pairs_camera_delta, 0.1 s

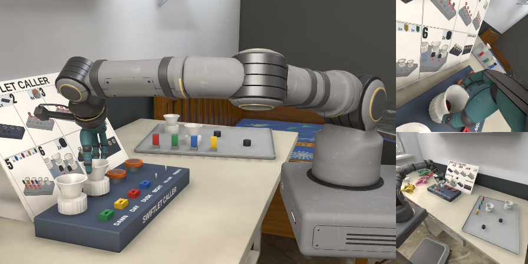R -216 65 906, -1 97 24, 8 -24 97, 51, tips 15 6 104, 21 70 105, 5 70 106. Base. Camera 395, 1 -97 -24

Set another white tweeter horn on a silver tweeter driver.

position x=+1 y=-1 z=-1 rotation rx=+0.7 ry=-27.7 rz=-6.5 grip=+17 thumb thumb_x=-2 thumb_y=-9 thumb_z=+0 index index_x=-1 index_y=+11 index_z=+0 middle middle_x=+0 middle_y=+11 middle_z=-1 | base forward=+0 left=+0 turn_left=+0.0
